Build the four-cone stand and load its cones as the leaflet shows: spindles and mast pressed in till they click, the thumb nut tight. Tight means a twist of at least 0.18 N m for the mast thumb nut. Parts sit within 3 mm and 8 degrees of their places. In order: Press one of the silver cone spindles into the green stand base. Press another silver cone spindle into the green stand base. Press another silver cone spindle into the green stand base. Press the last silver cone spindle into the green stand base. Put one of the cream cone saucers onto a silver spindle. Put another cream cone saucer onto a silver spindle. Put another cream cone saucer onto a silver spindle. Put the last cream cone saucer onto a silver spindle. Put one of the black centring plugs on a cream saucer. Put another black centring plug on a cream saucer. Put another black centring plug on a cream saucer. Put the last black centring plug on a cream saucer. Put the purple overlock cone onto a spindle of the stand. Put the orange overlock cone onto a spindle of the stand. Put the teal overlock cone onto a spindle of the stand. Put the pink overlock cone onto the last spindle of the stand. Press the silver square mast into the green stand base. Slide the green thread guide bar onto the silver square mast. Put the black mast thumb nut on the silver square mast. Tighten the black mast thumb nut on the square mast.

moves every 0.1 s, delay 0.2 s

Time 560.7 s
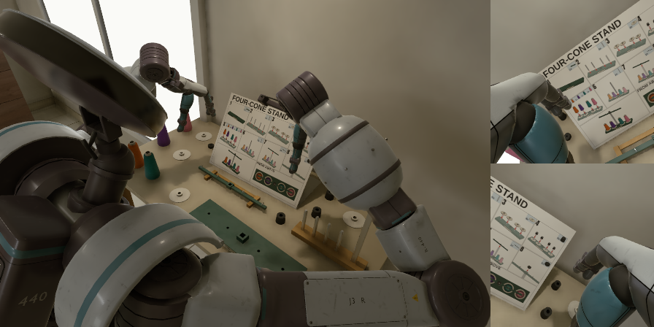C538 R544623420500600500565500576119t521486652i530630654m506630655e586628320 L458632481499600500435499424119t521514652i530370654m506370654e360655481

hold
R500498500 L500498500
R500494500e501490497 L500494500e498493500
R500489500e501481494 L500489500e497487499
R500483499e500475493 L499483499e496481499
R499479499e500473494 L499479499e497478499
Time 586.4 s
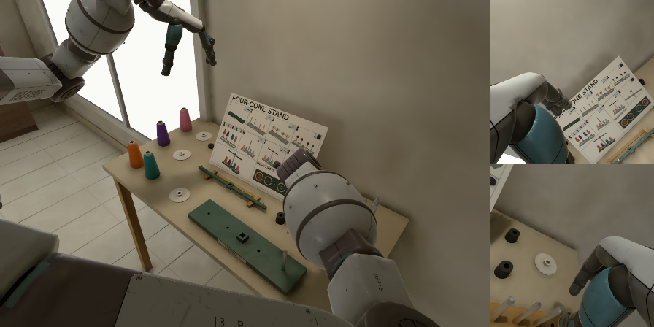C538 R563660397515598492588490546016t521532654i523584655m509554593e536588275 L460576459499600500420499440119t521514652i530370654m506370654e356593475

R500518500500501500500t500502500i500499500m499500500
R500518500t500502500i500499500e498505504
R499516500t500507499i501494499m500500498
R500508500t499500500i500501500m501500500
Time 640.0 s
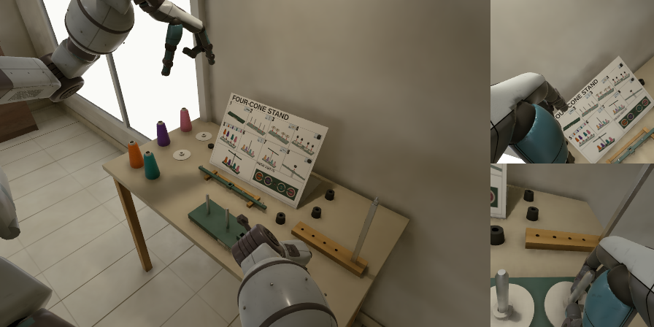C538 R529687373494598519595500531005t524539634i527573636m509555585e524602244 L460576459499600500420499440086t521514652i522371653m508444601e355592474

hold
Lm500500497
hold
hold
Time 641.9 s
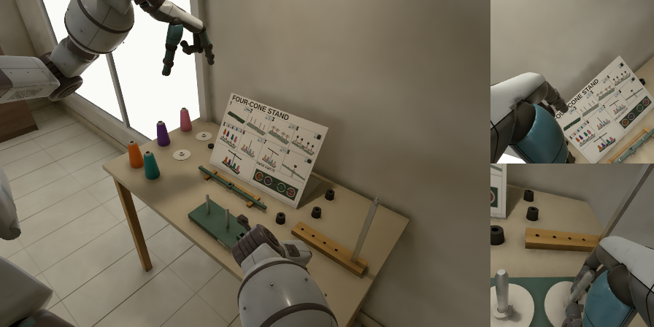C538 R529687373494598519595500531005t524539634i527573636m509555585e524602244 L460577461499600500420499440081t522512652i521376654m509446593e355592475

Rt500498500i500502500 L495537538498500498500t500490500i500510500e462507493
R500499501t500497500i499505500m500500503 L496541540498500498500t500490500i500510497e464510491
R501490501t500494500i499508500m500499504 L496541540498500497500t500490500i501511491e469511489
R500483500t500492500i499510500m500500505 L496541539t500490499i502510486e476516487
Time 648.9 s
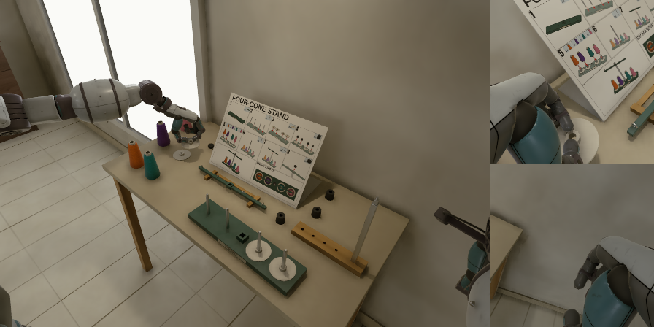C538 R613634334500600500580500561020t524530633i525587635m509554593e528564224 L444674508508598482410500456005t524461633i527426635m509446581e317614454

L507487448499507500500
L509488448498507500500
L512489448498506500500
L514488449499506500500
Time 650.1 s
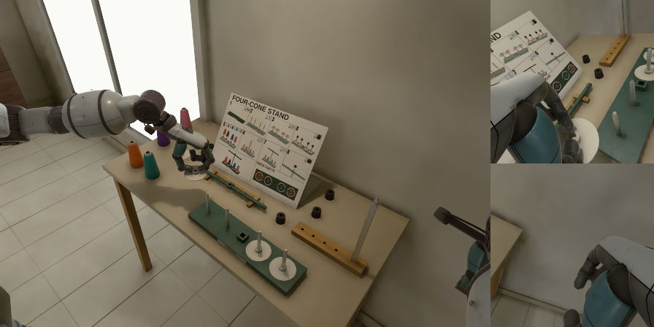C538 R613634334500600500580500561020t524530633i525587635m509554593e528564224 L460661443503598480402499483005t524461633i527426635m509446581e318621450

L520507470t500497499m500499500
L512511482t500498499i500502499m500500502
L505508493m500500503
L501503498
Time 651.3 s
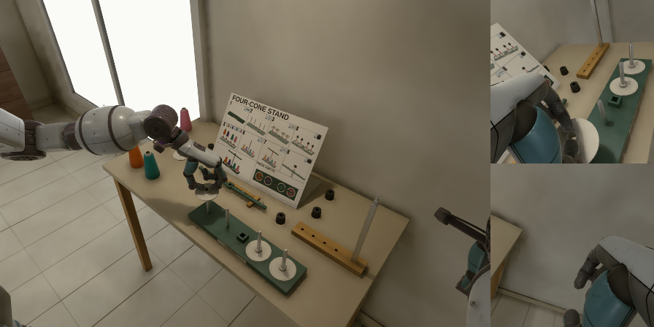C538 R613634334500600500580500561020t524530633i525587635m509554593e528564224 L470665427503598479401501489005t524461633i527426635m509446585e330631445

L500518500
L500524500
L500529500501500500500
L500531500
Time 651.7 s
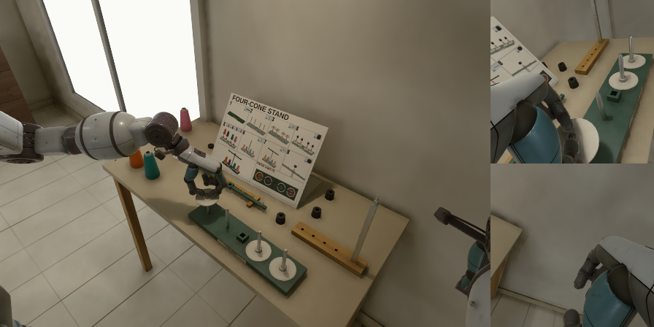C538 R613634334500600500580500561020t524530633i525587635m509554593e528564224 L470672427503598479401501489005t524461633i527426635m509446585e329632443

L500531500
L500527500
L500521500
L500512501
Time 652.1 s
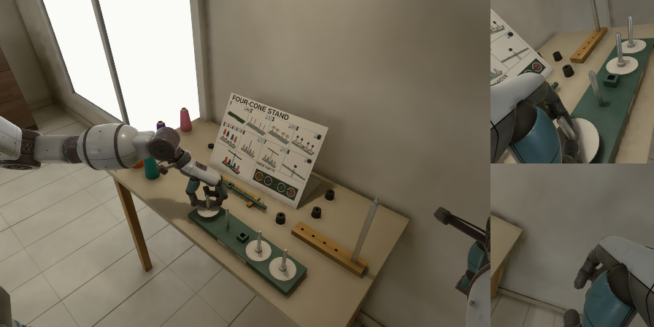C538 R613634334500600500580500561020t524530633i525587635m509554593e528564224 L470684427503598479401501489005t524461633i527426635m509446585e329635439

hold
hold
hold
Lt500498500
L500499500t500499500i500501500
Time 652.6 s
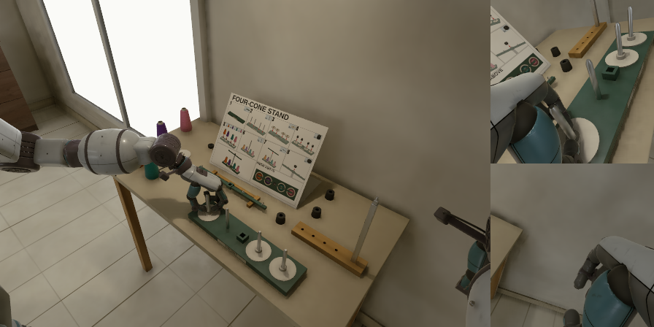C538 R613634334500600500580500561020t524530633i525587635m509554593e528564224 L470689427503598480401501489005t524461633i527426635m509446585e328637438

Lt500501500i500499500
hold
Lt500502500i500498500
L500499500t500504500i499494500m500500504
L500491500t500507500i499491500m500500506
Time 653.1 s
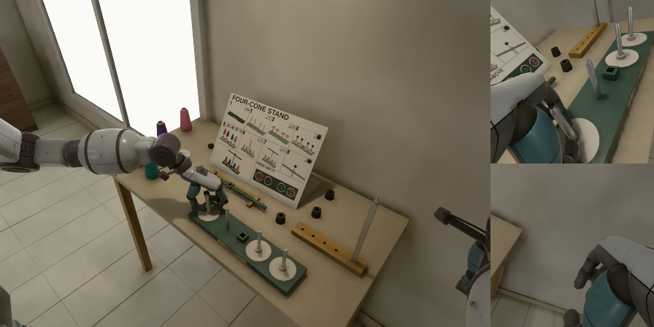C538 R613634334500600500580500561020t524530633i525587635m509554593e528564224 L470688427503598480401501489006t524462633i527425635m509446585e328637438

L499482500t500509502i499490500m500500506
L500472500t500505500
L500466500m500500502
L500463500
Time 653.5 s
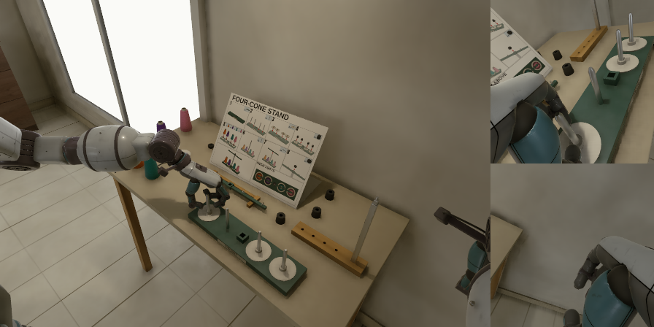C538 R613634334500600500580500561020t524530633i525587635m509554593e528564224 L470683427504598480401501489019t524470634i526415635m509446591e328636439

L499465501
L497471507
L494478515
L487489530499499500500
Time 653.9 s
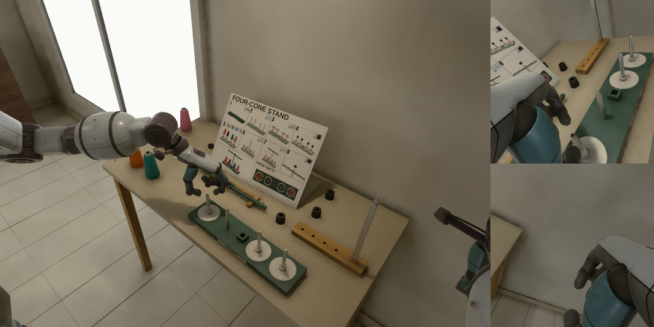C538 R613634334500600500580500561020t524530633i525587635m509554593e528564224 L469669427504598480401502489020t524470633i525413635m509446592e329632443

L482497542499498500500e480482509
L478502550499497501500
L477505551500497500500
L477507552500496500500
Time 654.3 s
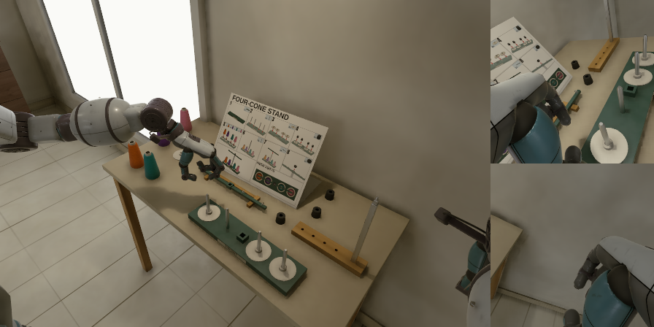C538 R613634334500600500580500561020t524530633i525587635m509554593e528564224 L463665444504598479401501487020t524470633i525413635m509446592e322623449

L478509551500496501500
L478509551500497501500
L478511550500497500500
L478511551501497500500
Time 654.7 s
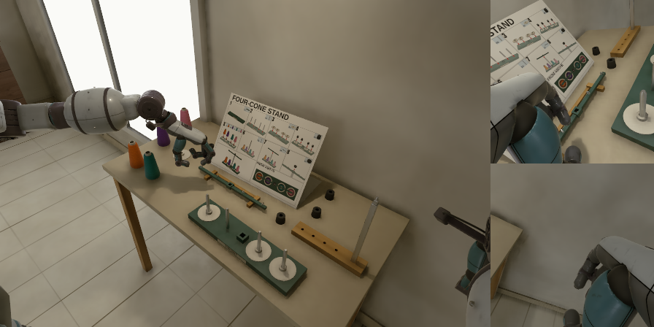C538 R613634334500600500580500561020t524530633i525587635m509554593e528564224 L455667463504598479402500482020t524470633i525413635m509446592e316617451

L478512550501497501500
L478511550501497501500
L478513550500497500500
L478515550500496500500
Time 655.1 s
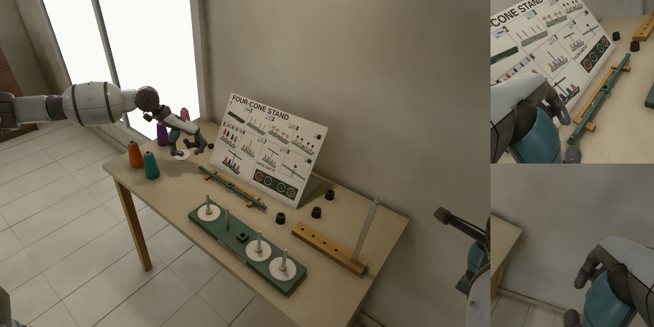C538 R613634334500600500580500561020t524530633i525587635m509554593e528564224 L446672484505598480402500478020t524470633i525413635m509446592e312612453

L479517549501496500500
L480520546501497501500
L482523541501497501500
L488523529
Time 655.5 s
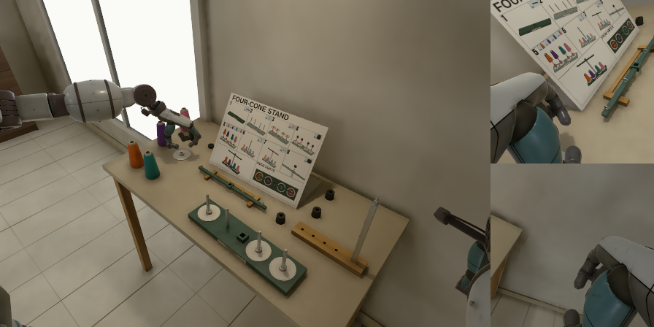C538 R613634334500600500580500561020t524530633i525587635m509554593e528564224 L437679505506598480404500474020t524470633i525413635m509446592e312611454

L493520516
L497511506
hold
L500500499
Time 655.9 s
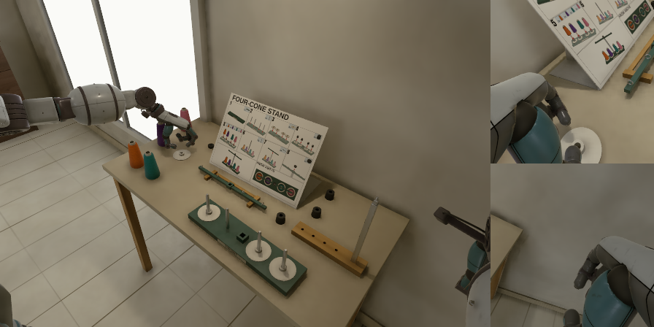C538 R613634334500600500580500561020t524530633i525587635m509554593e528564224 L432687516506598480404500472020t524470633i525413635m509446592e317614454

hold
hold
hold
L500506501t500497500i500503500
L500512501t500495500i500505500
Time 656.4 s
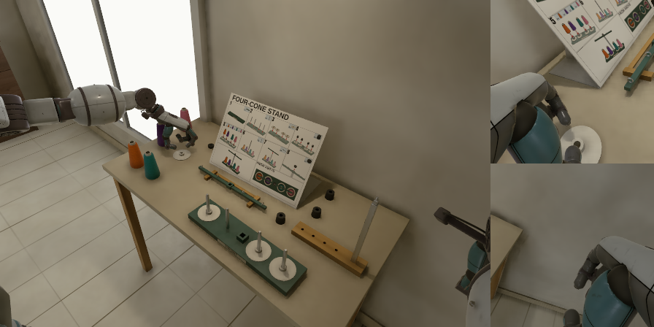C538 R613634334500600500580500561020t524530633i525587635m509554593e528564224 L432688516505598481404500472020t524470633i525413635m509446592e317615454

L501516500499499500500t500499500i500501500
L501514500t500497499i500503499m500500499
L500509500t500500501i500501500m500500501
Lt500501500i500502500
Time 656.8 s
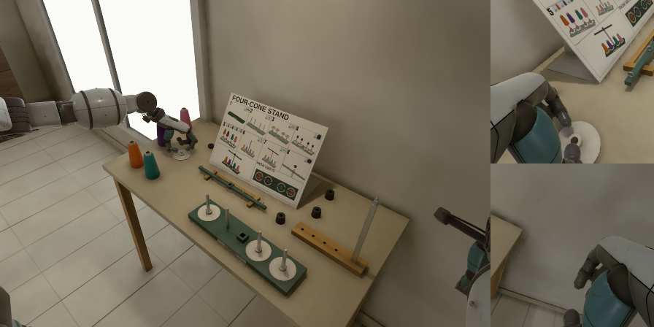C538 R613634334500600500580500561020t524530633i525587635m509554593e528564224 L433692516506598480404500471016t524467633i525416635m509446592e319617453

L500500500t501497499i501505499m500500498
Lt500500499i500500501m499500500
Lt500498500i500502500m500500498
Li500502501m500500501
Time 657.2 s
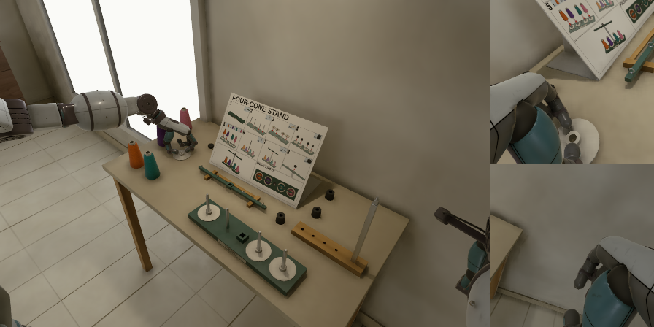C538 R613634334500600500580500561020t524530633i525587635m509554593e528564224 L433694516506598480404500471012t524465632i526420635m508446592e319618452

L500501500t500496501i501505500
Li501505500
Lt500496500i501505500m500500501
Li500505500
Lt500501499i500501499
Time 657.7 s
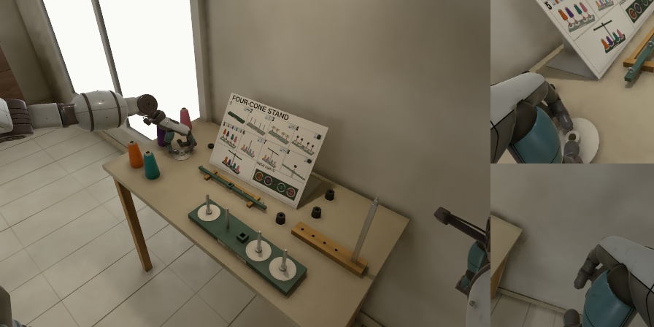C538 R613634334500600500580500561020t524530633i525587635m509554593e528564224 L433694516506598480404500471007t524462633i527424635m508446592e319618452

Lt500499499i500502498m500500497
Lm500501496
Lt500496499i500503499m500500496
Lm500500496
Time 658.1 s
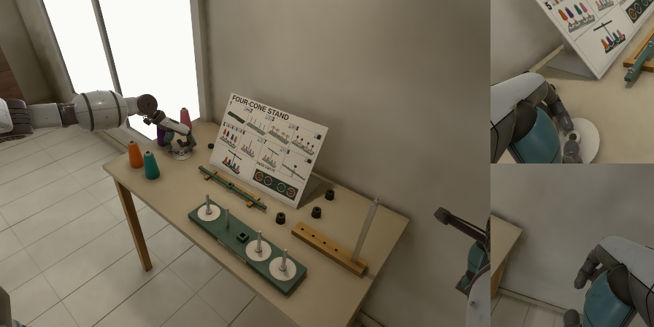C538 R613634334500600500580500561020t524530633i525587635m509554593e528564224 L433694516506598480404500471006t524462633i527427635m508446592e319618452

Lm500500496
Lm500500496
Lm500500496
L500499499m500500497
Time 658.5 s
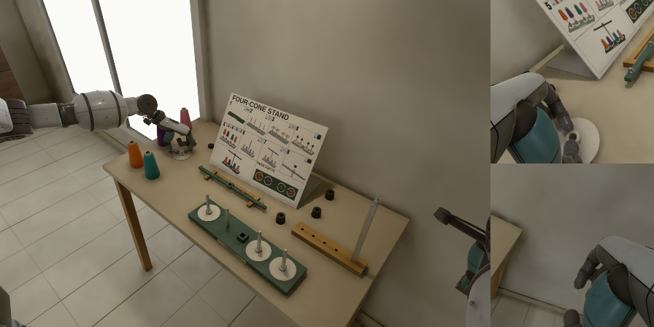C538 R613634334500600500580500561020t524530633i525587635m509554593e528564224 L433694516506598480404500471005t524462633i527427635m509446586e319618452

L500492498m500499497
L502484496
L508478486500501500500
L514476473
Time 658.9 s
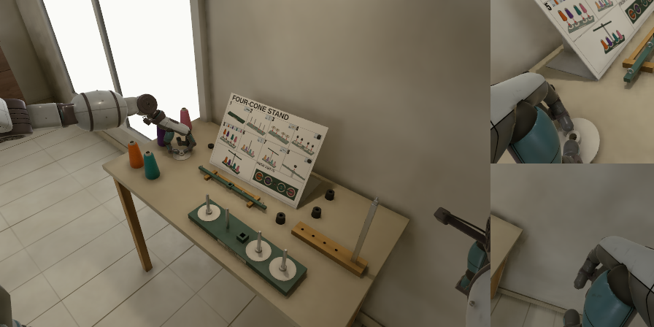C538 R613634334500600500580500561020t524530633i525587635m509554593e528564224 L432693516506598480404499471005t524462633i527427635m509446582e319617452

L519476464500502500500
L522477458500503500500
L524479456499503500500
L524479456499502500500
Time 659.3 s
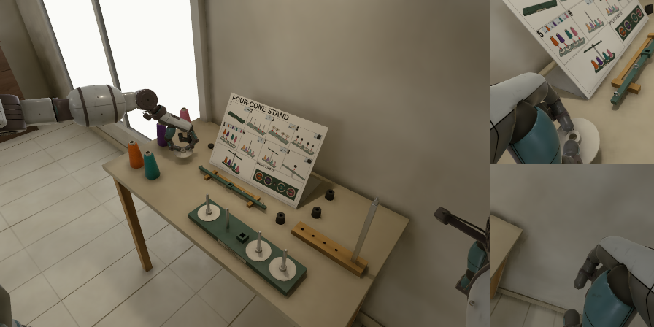C538 R613634334500600500580500561020t524530633i525587635m509554593e528564224 L438683506505598481404500472006t524462633i527427635m509445581e315614453

L524480456499502500500
L525481455499503499500
L525482454499503499500
L525482454500503500500
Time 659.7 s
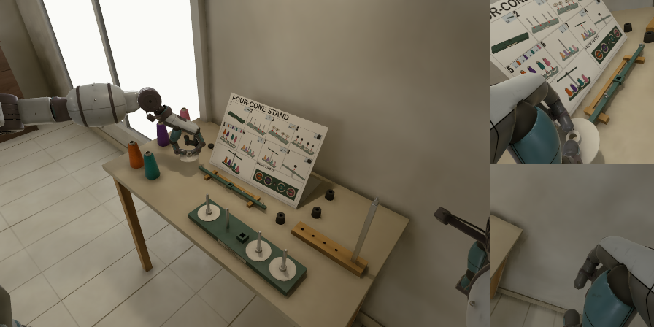C538 R613634334500600500580500561020t524530633i525587635m509554593e528564224 L447675487504598480403499476006t524462633i527427635m509445581e314613453

L525483454
L525484454499502500500
L525485454499503499500
L525485454499503499500
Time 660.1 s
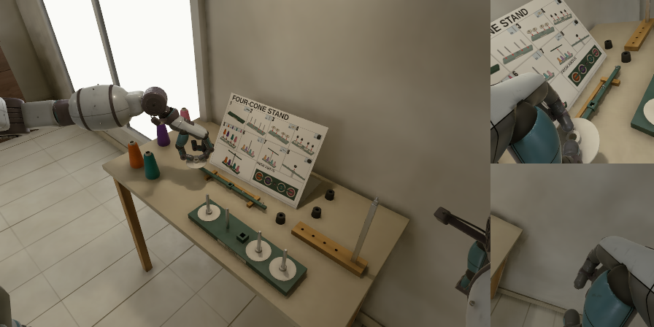C538 R613634334500600500580500561020t524530633i525587635m509554593e528564224 L457667468504598480402499479006t524462633i527427635m509445581e319617453

L525486454500503500500
L525486454500503500500
L525488453
L525489453499502500500
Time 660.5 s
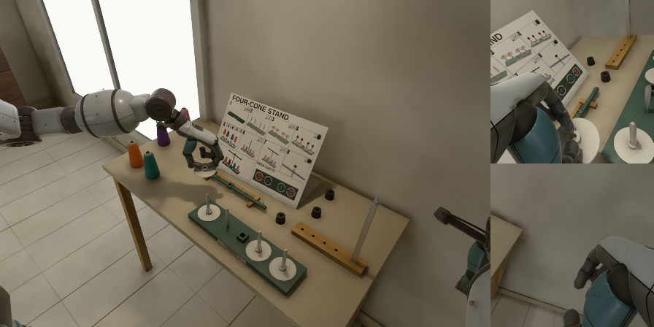C538 R613634334500600500580500561020t524530633i525587635m509554593e528564224 L467661448503598480401500483006t524462633i527427635m509445581e327623451

L526492452499503500500
L526496453500503500500
L524504456500502500500
L521511462500502500500
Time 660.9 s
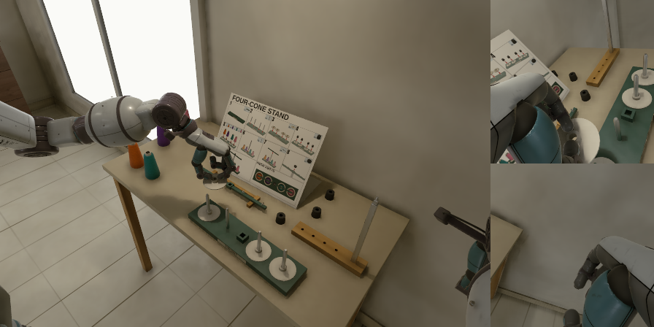C538 R613634334500600500580500561020t524530633i525587635m509554593e528564224 L479656425502598479401500487005t524462633i527427635m509445581e344633446

L514516475
L507518488
L501513496
hold
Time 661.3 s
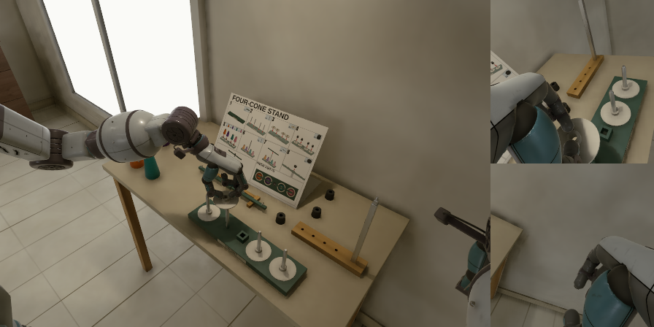C538 R613634333500600500580500561020t524530633i525587635m509554593e528564224 L486660412501598479401499489005t524462633i527427635m509445581e351638442

hold
hold
L500503500500500499500
L500505501
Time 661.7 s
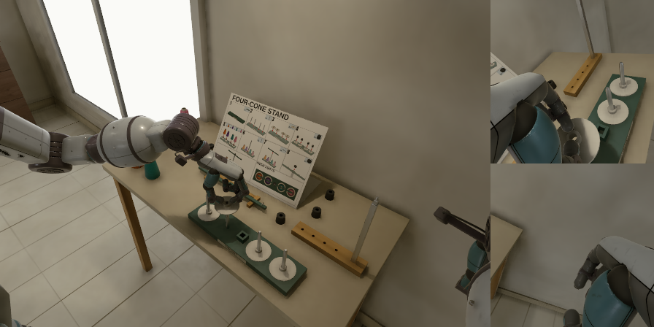C538 R613634334500600500580500561020t524530633i525587635m509554593e528564224 L486664411502598479401499489005t524462633i527427635m509445581e351639440

L499508501500500499500
L500510501
L500515500
L501518500
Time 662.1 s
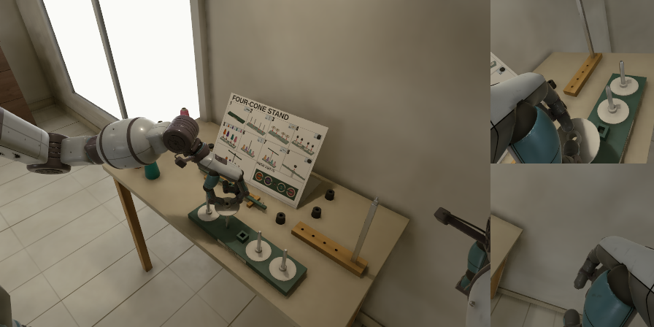C538 R613634334500600500580500561020t524530633i525587635m509554593e528564224 L486666412503598479401501489005t524462633i527427635m509445581e349640439

L500524500
L500528500
L499531500
L500531500t502496498i501504499
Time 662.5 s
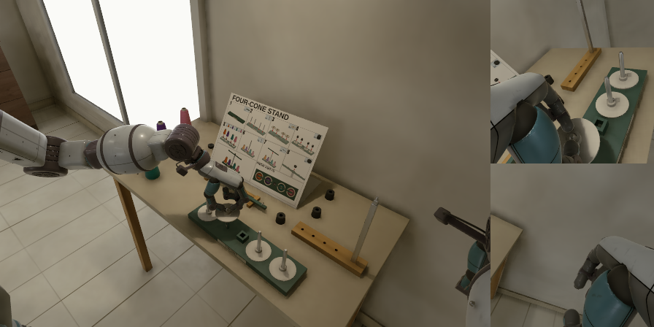C538 R613634334500600500580500561020t524530633i525587635m509554593e528564224 L487673412503598479401501489005t524462633i527427635m509445581e348641437

L500527500
L500522500
L500512500
hold
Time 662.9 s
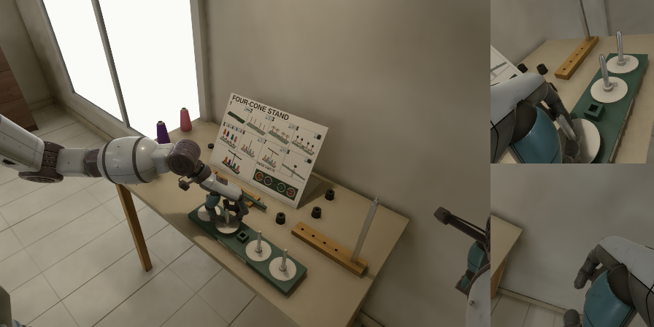C538 R613634334500600500580500561020t524530633i525587635m509554593e528564224 L486687412503598479401501489005t525462633i527427636m509445581e346644433

hold
hold
L500500500t500498499i500502499
L500499500t501500500i500501500
Lt500501500i500499500
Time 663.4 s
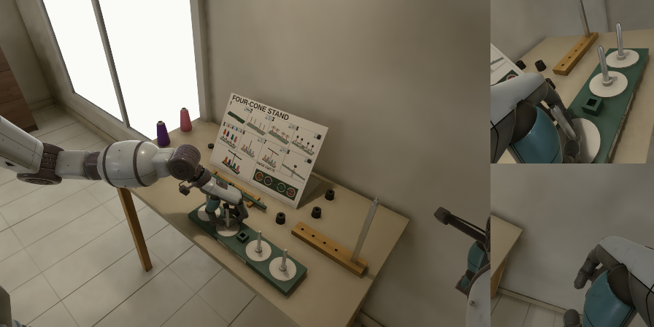C538 R613634334500600500580500561020t524530633i525587635m509554593e528564224 L486689412503598479401501489006t525462633i527427636m509445581e346644433

hold
Lt500502500i500498500
L500499500t499504500i499494500m500501505
L500492500t500507500i499491500m500500507
L500482500t499509502i498489500m500500508
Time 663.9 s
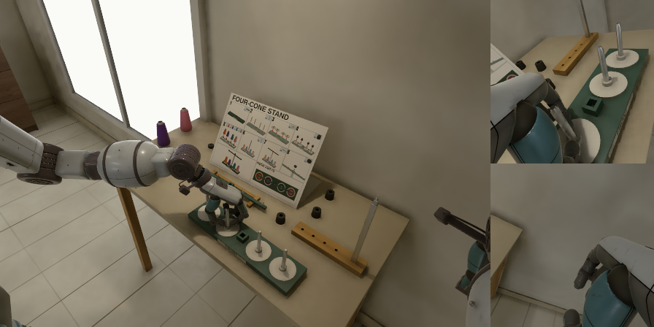C538 R613634334500600500580500561020t524530633i525587635m509554593e528564224 L486688412503598479401501489007t525463633i527426636m509445581e346644433

L500470500t500505500m500500506
L500462500t500501500m500500504
L500458500m500500503
L500460500
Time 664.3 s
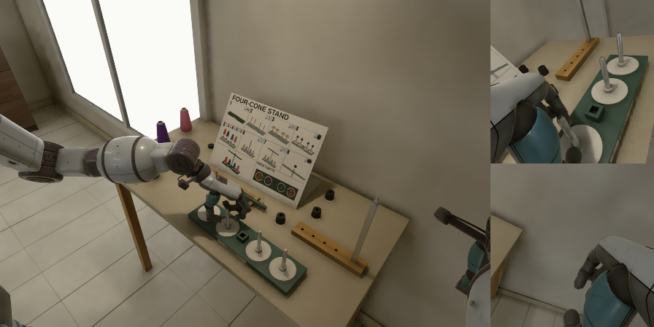C538 R613634334500600500580500561020t524530633i525587635m509554593e528564224 L486681412503598479401501489021t524472634i525414636m509446590e346643435

L500467500
L500476500
L500487500
hold
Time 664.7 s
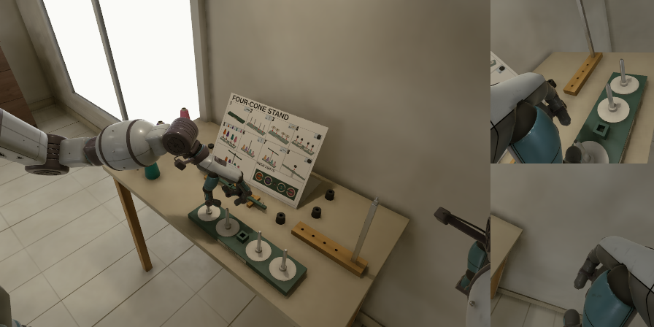C538 R613634334500600500580500561020t524530633i525587635m509554593e528564224 L486665412503598479401501489021t524471634i525413636m509446593e349640439

hold
hold
hold
Lt500502504i500496506m500500505
Lt500513515i501482516m499493527
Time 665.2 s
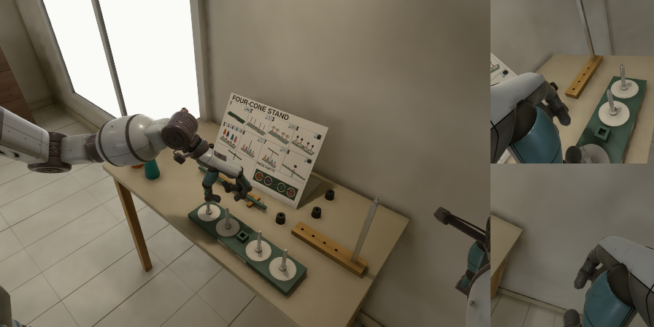C538 R613634334500600500580500561020t524530633i525587635m509554593e528564224 L486662412503598479401501489021t524471634i525413636m509446593e350639440

Lt501529519i505468518m498465552
Lt501537512i505469510m498436551
Lt498528503i507479501m499439530
Lt496514499i505491499m504464507
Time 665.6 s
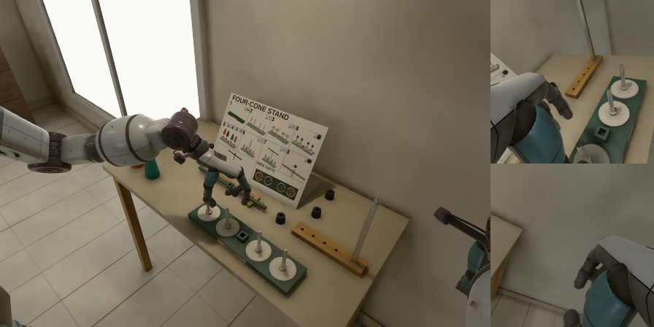C538 R613634334500600500580500561020t524530633i525587635m509554593e528564224 L486662412503598479401501489083t525499653i529380655m505412647e350639440

Lt497505499i503496499m503482500
hold
hold
hold
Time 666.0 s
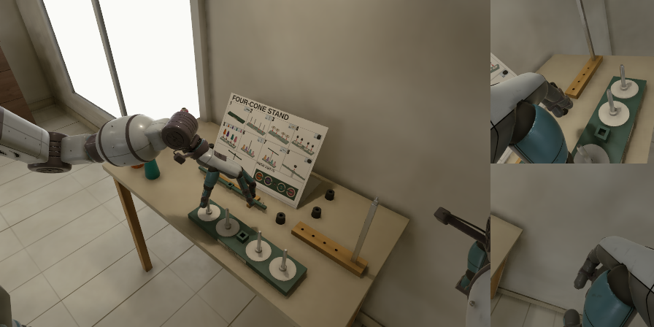C538 R613634334500600500580500561020t524530633i525587635m509554593e528564224 L486662412503598479401501489119t522513652i533372654m509373654e350639440

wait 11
L502491500501500500500t500493501i501499499m500503500
L505483501502499500500t500490501i501503499m500507500
L515480504502498501500t500488501i501505499m500510500
L525486506503497501500t500489500i500507498m500510500
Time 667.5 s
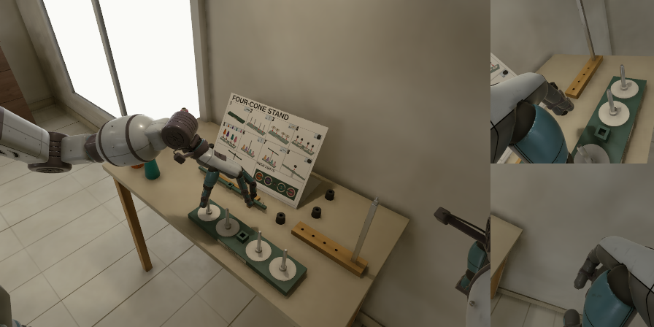C538 R613634334500600500580500561020t524530633i525587635m509554593e528564224 L487661412503598479401501489118t522512652i533376656m509371654e351639441

L537497509505496501500t499489500i500508499m500510500
L544509511505495502500t499490500i500509500m500510500
L547518512506495502500t500490500i500510500m500511500
L547523512506495501500t500489500i500510500m500511500
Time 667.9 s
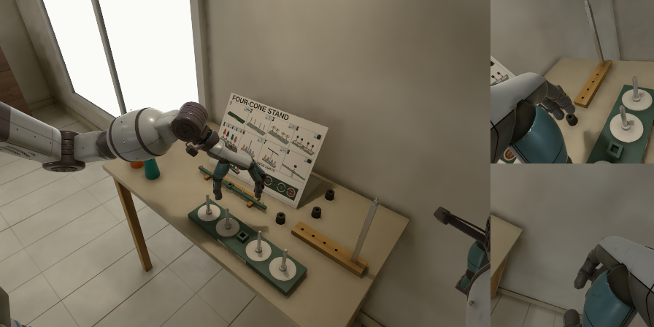C538 R613634334500600500580500561020t524530633i525587635m509554593e528564224 L496655414503599484401500485092t522496653i534385654m509384654e363639441

L545526511506495501500t500489500i500510500m500511500
L542529511507495501500t500490500i500510500m500511500
L537533510507495500500t500492500i500511500m500511500
L532534508506496500500t500501500i500501500m500501500
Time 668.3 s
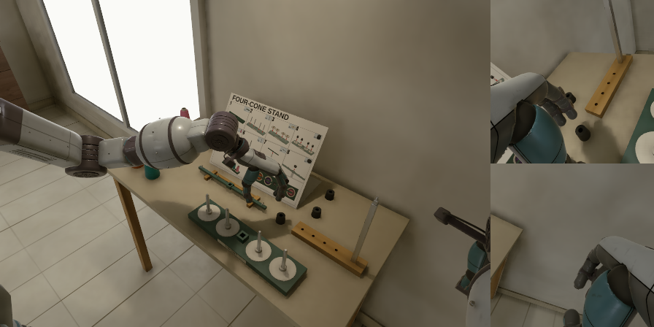C538 R613634334500600500580500561020t524530633i525587635m509554593e528564224 L516664419500600491402498478065t521483653i534398654m509398654e381640436

L520530505504497500500t500497500i500502500m500501500
L510523503503498499500t500501500i500502500m500502500
L502514501i500501500m500501500
L500505500t500496500i500502500m500502500
